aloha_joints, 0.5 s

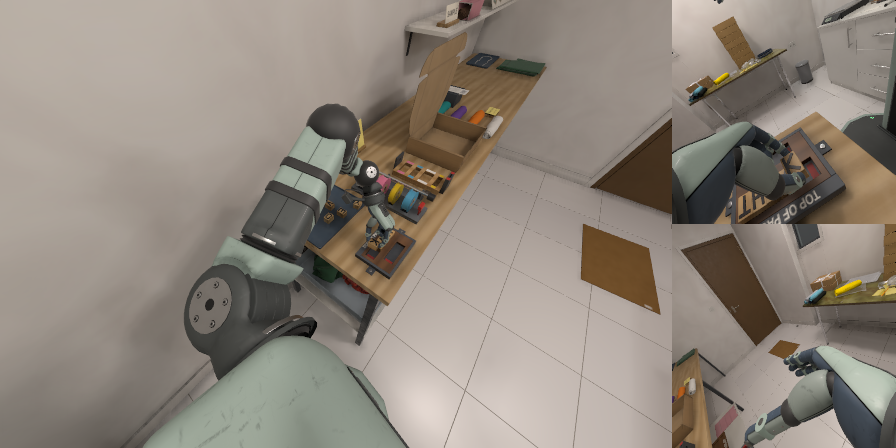R joints 158 69 69 142 73 14 68, 460 -227 385, 68 65 -33, 61 -76 -24, 81, tips 13 -10 103, 18 89 104, 3 90 105, -11 90 102. L joints 116 21 -21 80 -67 -47 -53, 434 268 64, -37 -9 -92, -22 97 0, 14, tips 13 -21 104, 12 -58 105, 6 -37 53, -9 -36 47. Torso joints 694. Base. Head 49 51. Camera 103 56 621, 40 47 -78, 76 -65 0
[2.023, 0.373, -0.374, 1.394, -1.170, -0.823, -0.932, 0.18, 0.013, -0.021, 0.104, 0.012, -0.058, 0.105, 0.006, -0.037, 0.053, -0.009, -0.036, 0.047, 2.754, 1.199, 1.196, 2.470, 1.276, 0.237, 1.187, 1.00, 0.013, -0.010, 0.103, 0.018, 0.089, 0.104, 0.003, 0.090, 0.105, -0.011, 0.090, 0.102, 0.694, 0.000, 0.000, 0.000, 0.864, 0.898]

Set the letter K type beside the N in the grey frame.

[1.969, 0.336, -0.364, 1.382, -1.169, -0.803, -0.973, 0.00, 0.014, -0.037, 0.100, 0.015, -0.042, 0.100, 0.006, -0.037, 0.053, -0.009, -0.035, 0.047, 2.753, 1.201, 1.195, 2.471, 1.275, 0.238, 1.187, 1.00, 0.013, -0.010, 0.103, 0.018, 0.089, 0.104, 0.003, 0.090, 0.105, -0.011, 0.090, 0.102, 0.695, 0.000, 0.000, 0.000, 0.863, 0.898]
